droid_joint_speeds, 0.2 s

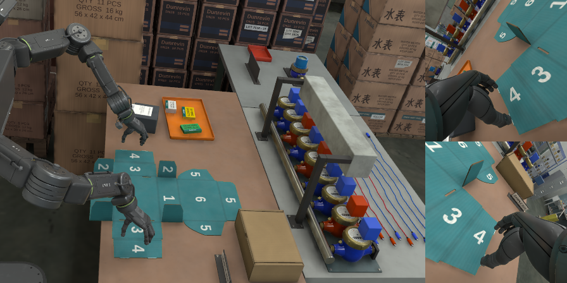R joints 93 47 -122 101 51 -56 75, 540 -252 907, -16 -13 -98, 98 -10 -14, 60, tips 13 3 105, 18 76 105, 3 76 105, -11 76 102, -23 77 91. L joints 95 48 -125 102 51 -55 76, 538 262 908, -16 13 -98, -98 -11 14, 61, tips 13 -3 104, 18 -76 105, 3 -76 105, -11 -76 103, -23 -76 91. Torso joints 786. Base. Camera 424 -1370 2053, 21 81 -55, 97 -14 18

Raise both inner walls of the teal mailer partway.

[-0.14, 0.12, -0.05, -0.01, -0.19, -0.09, 0.38, 0.25, 0.000, 0.000, 0.000, 0.000, 0.000, 0.000, 0.000, 0.000, 0.000, 0.000, 0.000, 0.000, 0.000, 0.000, 0.000, -0.28, 0.17, 0.15, 0.00, -0.24, -0.22, 0.28, 0.25, 0.000, 0.000, 0.000, 0.000, 0.000, 0.000, 0.000, 0.000, 0.000, 0.000, 0.000, 0.000, 0.000, 0.000, 0.000, 0.011, 0.000, 0.000, 0.00]
